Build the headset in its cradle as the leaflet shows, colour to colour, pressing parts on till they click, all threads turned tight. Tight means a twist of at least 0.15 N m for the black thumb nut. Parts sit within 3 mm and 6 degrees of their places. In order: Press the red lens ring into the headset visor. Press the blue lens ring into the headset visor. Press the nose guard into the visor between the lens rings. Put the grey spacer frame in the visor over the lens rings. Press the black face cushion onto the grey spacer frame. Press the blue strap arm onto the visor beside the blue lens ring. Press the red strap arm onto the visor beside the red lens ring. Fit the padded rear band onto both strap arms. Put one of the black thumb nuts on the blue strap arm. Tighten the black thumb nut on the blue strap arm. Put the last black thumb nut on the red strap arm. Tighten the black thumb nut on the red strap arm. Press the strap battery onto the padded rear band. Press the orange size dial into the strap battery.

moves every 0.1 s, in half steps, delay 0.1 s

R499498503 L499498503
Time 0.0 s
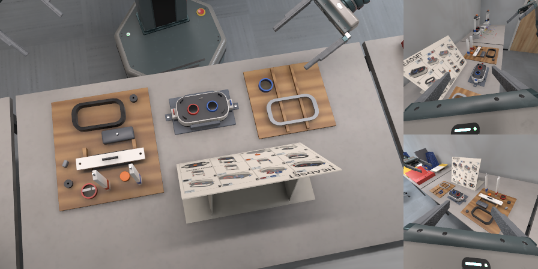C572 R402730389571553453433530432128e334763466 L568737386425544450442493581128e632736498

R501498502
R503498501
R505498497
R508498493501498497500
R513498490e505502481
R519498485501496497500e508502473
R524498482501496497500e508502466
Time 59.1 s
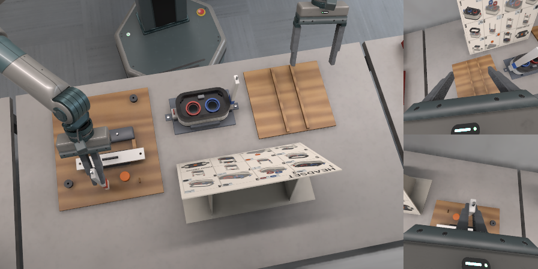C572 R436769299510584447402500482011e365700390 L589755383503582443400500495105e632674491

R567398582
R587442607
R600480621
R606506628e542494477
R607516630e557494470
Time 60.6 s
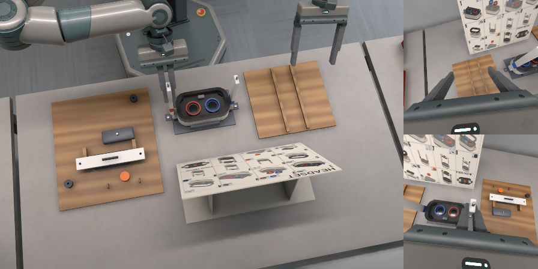C572 R486766358509585447402500482011e397698377 L589755384502582443400500495105e632674491

hold
hold
hold
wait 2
R496498500
hold
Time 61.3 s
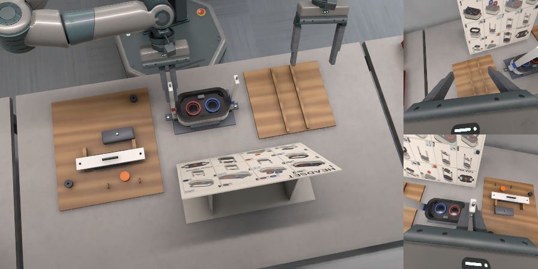C572 R486767359510585448402500482011e397699377 L589755384502582442400500495105e632674491

hold
R498498501
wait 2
R501504502
R502508503
R502514503
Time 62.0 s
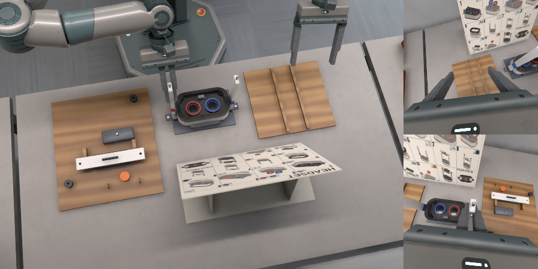C572 R486768359510585448402500482011e397699377 L589755384502582442400500495105e632674491

R499516503
R498518501
R498518501
R498520501e499508498
R497522502
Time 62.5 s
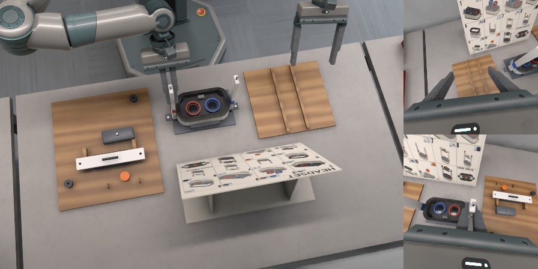C572 R486772359510585448402500482011e397702377 L589755384502582442400500495105e632674491

R497522504
R499522503
R499528503
R498534501
R497536499
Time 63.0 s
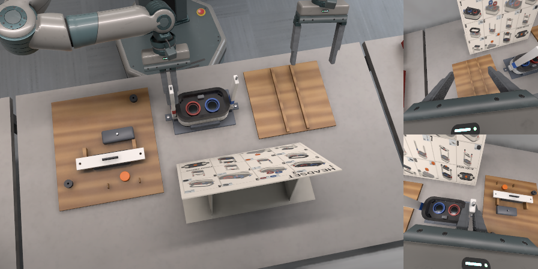C572 R486773359509584446402499482011e398702377 L589754384502582442400500495105e632674491

hold
hold
hold
R496518500
R496504500
R497500502
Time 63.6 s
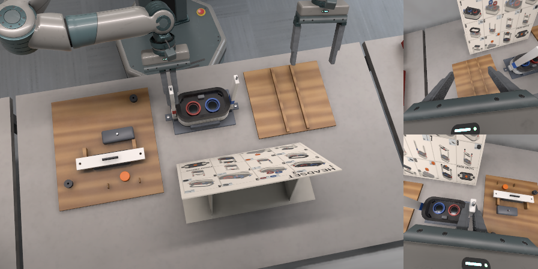C572 R486773359510584447402500482011e398703377 L589755384502582442400500495105e632674490

R497500502501500502517
hold
hold
hold
R498494505
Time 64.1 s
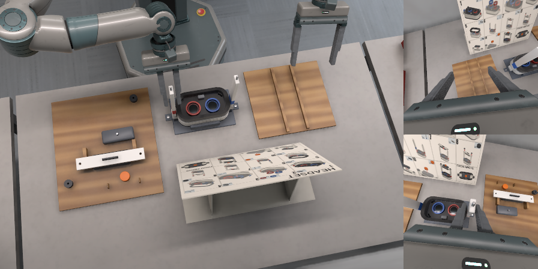C572 R486773359509585448402499482028e398703377 L589755384502582442400500495105e632674491

R495488528
R490478556e502486499 Le499504494
R481464593e508478498 Le500506496
R472454614e510476497
R451464592500500500500e484482504
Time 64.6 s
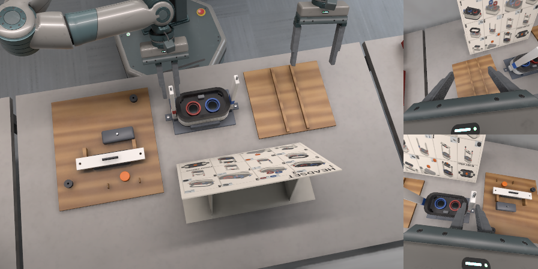C572 R484770369510585447402500482028e399700377 L589755384502582443400500495105e632674491

R429482549500498500503e440490515
R421506489500482500500e382502534
R424524451500464500503
R438528434500448500500
R450528436500438500504
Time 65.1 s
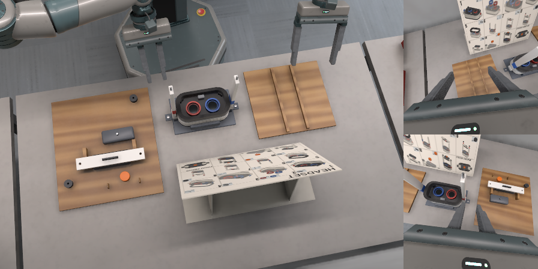C572 R472769372516584449405500470034e377700384 L589755384502582442400500495105e632674491

R461524442497432499500
R464522444496430497504
R463522447496430497500e405498567 Le498500497
R462522448498432497504e428490556 Le499500498
R465518451498434497500e450482542
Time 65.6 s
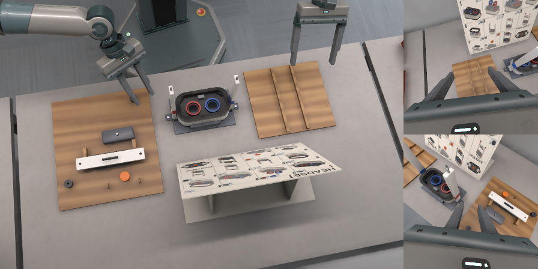C572 R463775359540584464432500426046e354701398 L589755384502582442400500495105e632674491

R467516454498438497504e467486528 Le498498497
R468514456496440497500
R467516457496442497500
R468516459496444497504
R466518460499442498500e510528490
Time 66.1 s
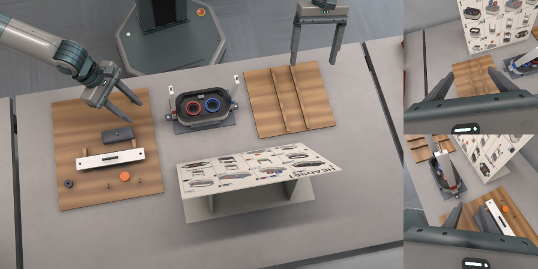C572 R456779350553583483469500405054e349700402 L589755384502582442400500495105e632674491

R465518458499440498504e521538481 Le500504496
R459520452499434498500
R454524446500434496505
R441532428500448496500
R432536412498468497500
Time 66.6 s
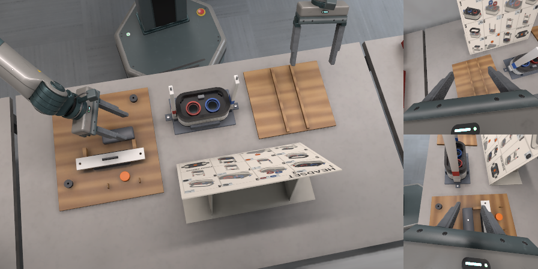C572 R446784338556582507511501401063e355707397 L589755384503582443400500495105e632674491

R432542407
R439548415
R460552440498498501500
R480552465
R496538484
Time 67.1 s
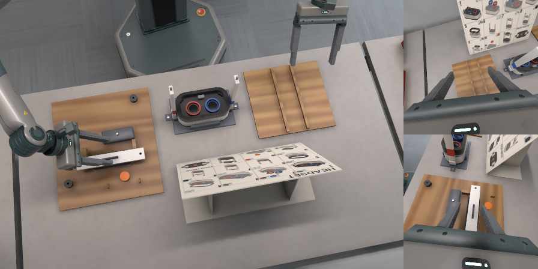C572 R436794323557582511518501402063e365715391 L589755383503582443400500495105e632674491

hold
R500506500
hold
hold
hold
